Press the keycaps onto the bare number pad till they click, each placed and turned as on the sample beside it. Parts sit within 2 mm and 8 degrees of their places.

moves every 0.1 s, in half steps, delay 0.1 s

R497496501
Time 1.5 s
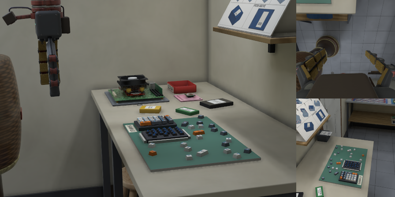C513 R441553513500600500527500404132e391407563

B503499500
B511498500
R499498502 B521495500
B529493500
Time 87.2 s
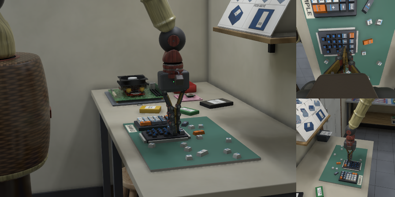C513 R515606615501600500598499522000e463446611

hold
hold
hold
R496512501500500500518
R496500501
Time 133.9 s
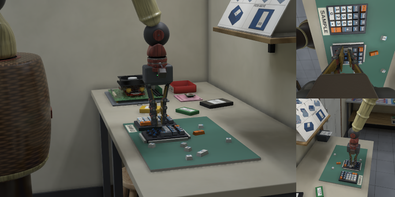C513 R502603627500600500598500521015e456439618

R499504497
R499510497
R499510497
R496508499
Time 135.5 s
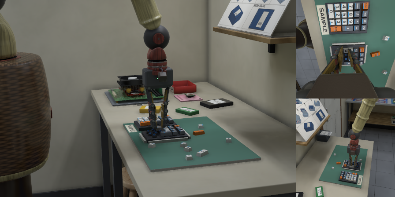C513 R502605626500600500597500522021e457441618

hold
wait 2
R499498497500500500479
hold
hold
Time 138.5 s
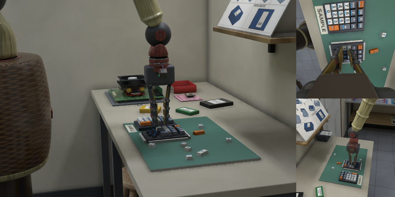C513 R505602622500600500599500511024e458440615

R561498396500570500500
R563502395500578500500
R552508408500574500500
R537514434499556497500
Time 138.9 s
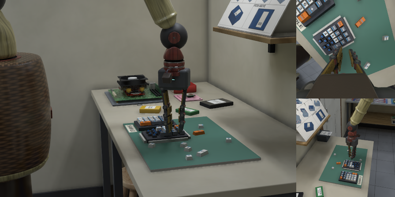C513 R517603602499600501592501461024e463445602

R522520461498538499500
R510524484498518499500
R504524495
R498520499
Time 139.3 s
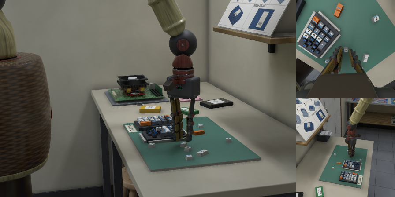C513 R521609596499600501584501446024e466450598

R497512501499500497500
hold
R496498501
hold
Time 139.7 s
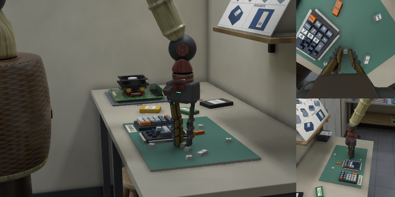C513 R521611596500600500584500446024e466451599

hold
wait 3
R499496504
hold
hold
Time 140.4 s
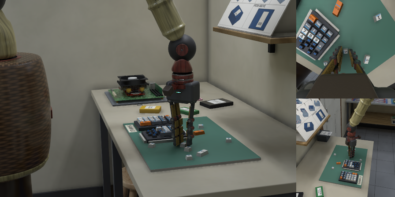C513 R521611596500600500584500446024e466451599

hold
R497496501500500500489
hold
hold
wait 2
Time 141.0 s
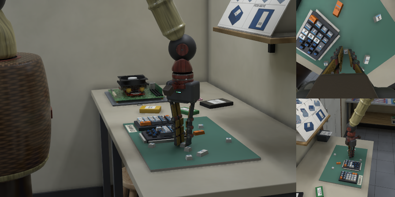C513 R521610596500600500584500446016e466451599

hold
R497492501
R497480501
R485466518500488500500
R465456547500466500500
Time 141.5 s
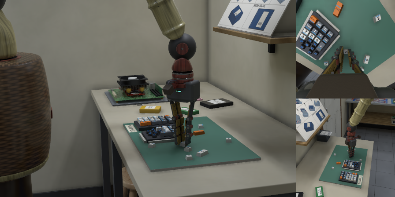C513 R520608596500600500584500446015e465448600

R443458582500438500500
R428468605500412500500
R430484601500408500500
R446498579500422500500
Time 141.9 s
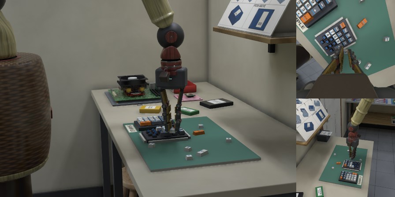C513 R511602611500600500599500483015e459441608

R467504546499450502500
R485504520501478503500
R495502502
R497500497502500501500
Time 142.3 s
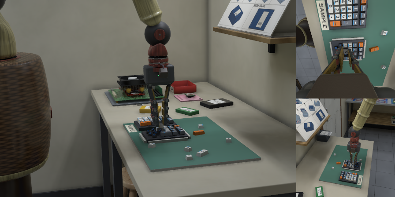C513 R503602622500600499598500522015e457439616

hold
hold
hold
hold
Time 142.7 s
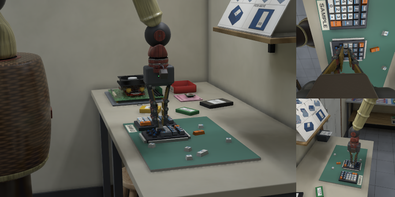C513 R503603622500600500598500522015e457439615

hold
hold
R499498497
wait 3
R498500499
R498502499
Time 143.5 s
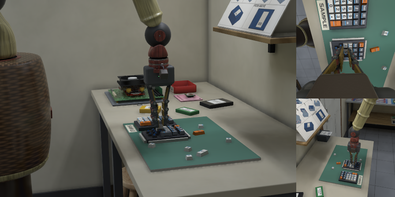C513 R503603622500600500598500522015e457440615

R498506499
R498508499
R496508499
R498506499
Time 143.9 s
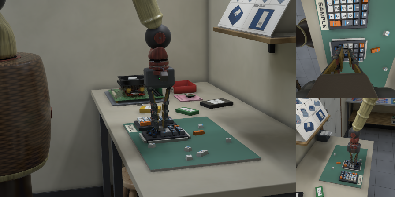C513 R503605622500600500598500522015e458441615

hold
hold
R498498499500500500505
hold
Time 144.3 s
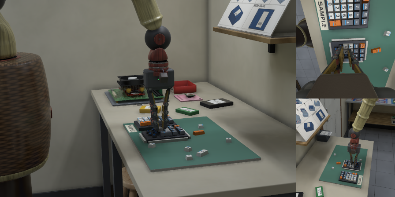C513 R503605622500600500598500522015e458442615

hold
hold
hold
R498494499
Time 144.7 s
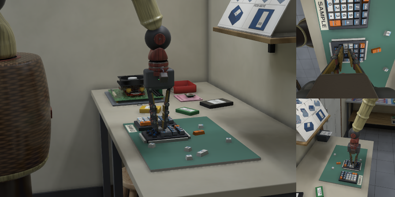C513 R503605622500600500598500522020e458442616

R498490499
hold
hold
hold
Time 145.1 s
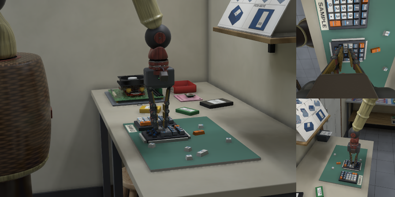C513 R503604622500600500598500522020e458441615

hold
R498496499501500498480
hold
hold
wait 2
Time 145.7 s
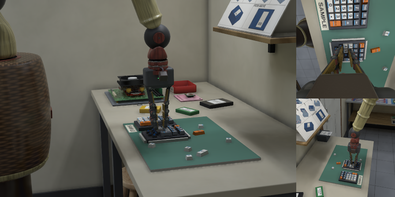C513 R503604622500600500598500522020e457441615

hold
hold
hold
R499498497
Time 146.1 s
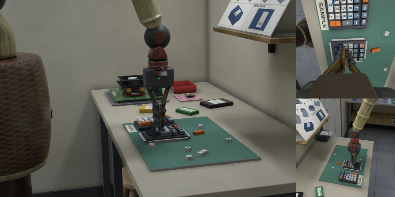C513 R503604622500600500598500522000e457441615

hold
R499500497
R499504497
R499512497
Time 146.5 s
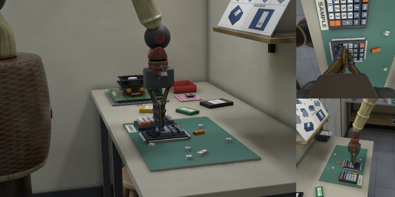C513 R503605622500600500598500522000e457441615

R498518499
R498518499
R498524499
R498526499
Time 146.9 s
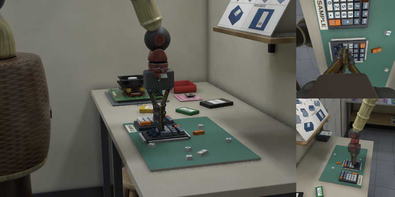C513 R503606622501600500598499522000e459443615

hold
hold
hold
R498514499500500500518
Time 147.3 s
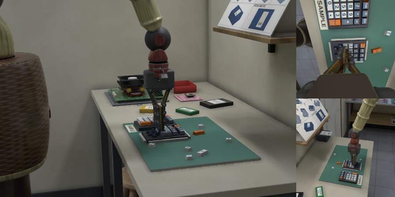C513 R503606622500600500598500522000e459443615

R498502499
R499486497500502500500
R501472492499508497500
R507472479499524497500
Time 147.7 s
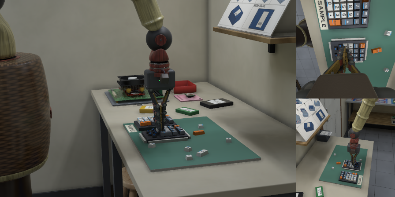C513 R504605622499600500598501521000e458441615

R512482464501542498500
R521494450500562500500
R531496441500578500500
R537498434500594500500
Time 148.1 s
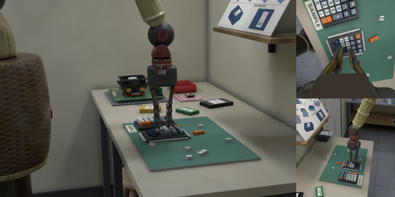C513 R507602614500600500599500487024e459441609

R536496432500606500500
R535496434500612500500
R532496437498616499500
R530496443498618499500
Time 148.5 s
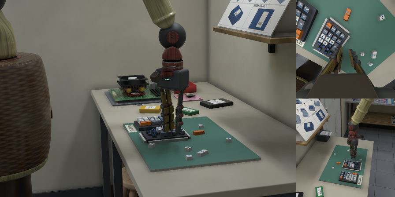C513 R514602602499600501571501430024e461443602

R526498448498616499500
R523502457498610499500
R519508464498602499500
R513516473500590500500
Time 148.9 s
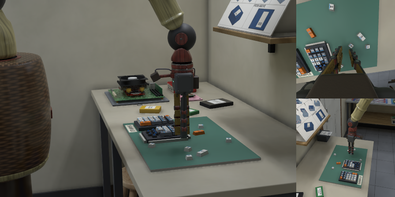C513 R520603591500600500498500400024e463446596

R511520480501576498500
R504524489499554497500
R502522494499534497500
R498518499500518500500
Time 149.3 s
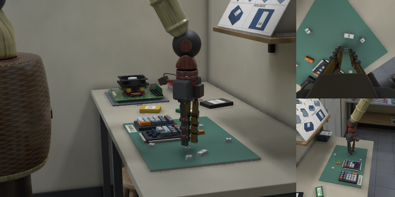C513 R523608586500600500444500417024e466451593

R497512501
hold
hold
hold
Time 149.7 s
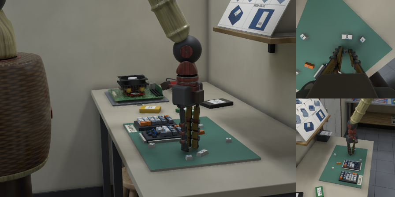C513 R523611586500600501439500420024e467453592

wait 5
R497496503
hold
hold
hold
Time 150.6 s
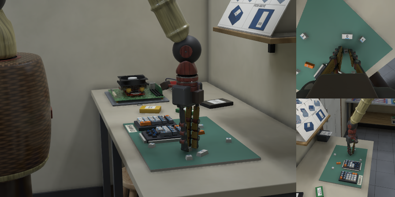C513 R523611586500600501440500420024e467453592

R497498501498500499489
Re517498499
R497496501500500500500
hold
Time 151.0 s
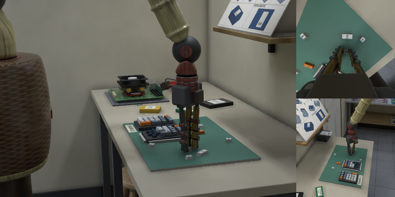C513 R523611586500600500440500420024e468452593

hold
hold
hold
hold
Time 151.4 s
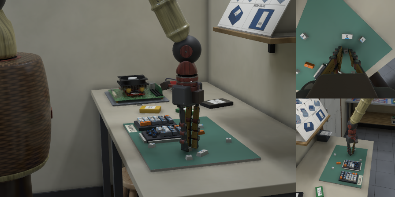C513 R523611586500600500440500420023e468452592

hold
hold
R497492501500498500500
R494480504500496500500
R492466512500486500500
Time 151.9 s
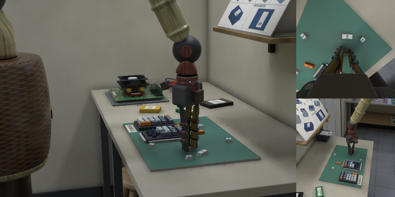C513 R523610586500600500440500420015e467451593

R483456524500468500500
R476458538500448500500
R469466548500428500500
R467480554500412500500
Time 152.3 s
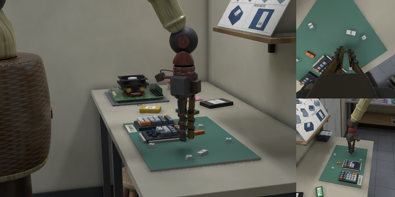C513 R520603590500600500458500409015e464445595

R464490557500400500500
R463496559500392500500
R464498557500386500500
R465498554500382500500
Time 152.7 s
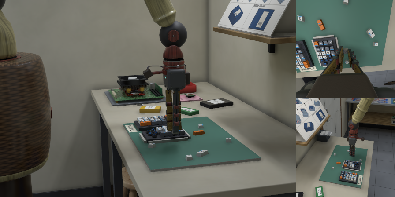C513 R513601603500600500535500406015e460440604

R469496548500382500500
R473496542500386500500
R476496534499394502500
R482498528502404501500
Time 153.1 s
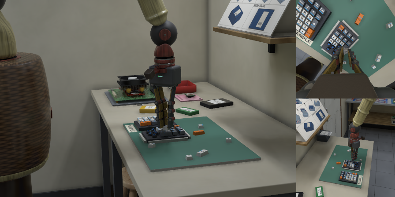C513 R507601612501600499588499453015e458439609

R487498521502418501500
R489500513500436500500
R493502508500454500500
R494504504502474501500
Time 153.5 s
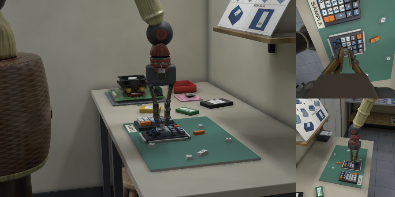C513 R504601617500600500599500514015e457439612

R496504501502490501500
R498502499500498500500
hold
hold
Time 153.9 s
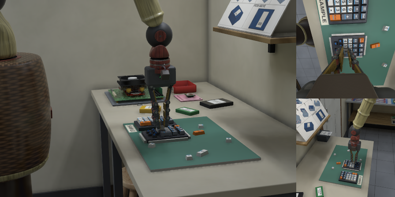C513 R504603618500600500597500522015e458439613

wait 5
R499498497
hold
hold
hold
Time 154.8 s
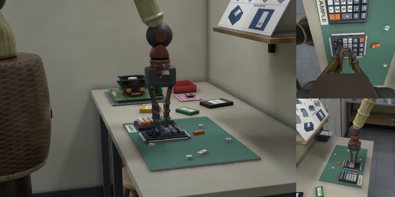C513 R504603617500600500598500522015e458440612

R497498497
R497502497
R499506497
R498510499
R498508499
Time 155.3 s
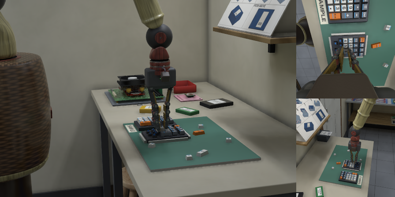C513 R504604617500600500598500522015e459441612

R498506499
hold
hold
R498498499500500500505
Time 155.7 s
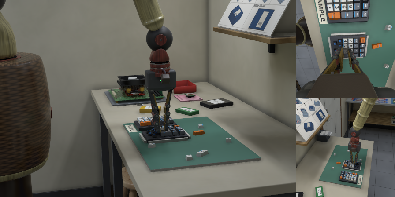C513 R504605617500600500598500522015e459441612

hold
hold
hold
hold
hold
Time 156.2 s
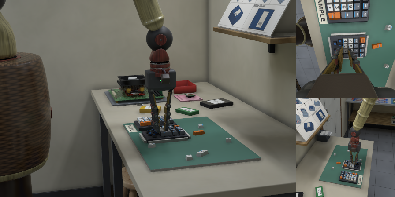C513 R504605617500600500598500522020e459441612

hold
R498494499
R498490499
hold
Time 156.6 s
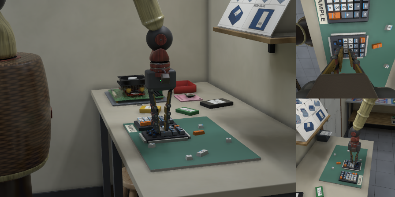C513 R504605617500600500598500522020e459441612

hold
hold
hold
R498496499500500500480
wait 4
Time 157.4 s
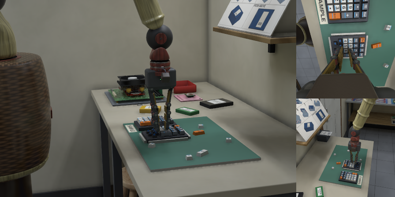C513 R504604617500600500598500522020e459441612

hold
hold
hold
R498500499
